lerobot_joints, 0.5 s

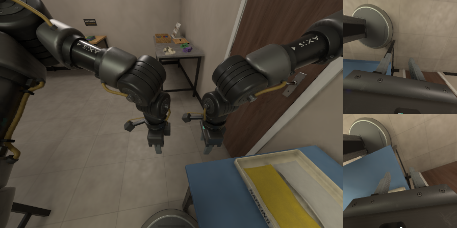R joints 126 18 -114 133 -58 18 -67, 382 -132 948, 0 0 -100, 100 0 0, 51. L joints 120 7 -104 124 -64 19 117, 382 49 947, 0 0 -100, 100 0 0, 48. Torso joints 644. Base. Head 0 43. Camera 133 1 1346, 73 0 -68, 0 -100 0
{"right_j1.pos": 126.4, "right_j2.pos": 17.5, "right_j3.pos": -114.3, "right_j4.pos": 132.8, "right_j5.pos": -58.1, "right_j6.pos": 17.6, "right_j7.pos": -67.3, "right_grip.pos": 46, "left_j1.pos": 120.2, "left_j2.pos": 6.8, "left_j3.pos": -104.5, "left_j4.pos": 123.7, "left_j5.pos": -64.1, "left_j6.pos": 19.3, "left_j7.pos": 117.4, "left_grip.pos": 44, "t1.pos": 644.3, "forward.pos": 0.0, "left.pos": 0.0, "turn_left.pos": 0.0, "pan.pos": 0.1, "tilt.pos": 43.0}

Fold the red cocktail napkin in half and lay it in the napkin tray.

{"right_j1.pos": 126.5, "right_j2.pos": 17.6, "right_j3.pos": -114.1, "right_j4.pos": 133.2, "right_j5.pos": -58.1, "right_j6.pos": 17.5, "right_j7.pos": -66.7, "right_grip.pos": 46, "left_j1.pos": 120.3, "left_j2.pos": 6.7, "left_j3.pos": -104.3, "left_j4.pos": 123.8, "left_j5.pos": -64.1, "left_j6.pos": 19.3, "left_j7.pos": 117.4, "left_grip.pos": 44, "t1.pos": 644.2, "forward.pos": -39.6, "left.pos": 0.0, "turn_left.pos": 0.0, "pan.pos": -0.1, "tilt.pos": 43.0}
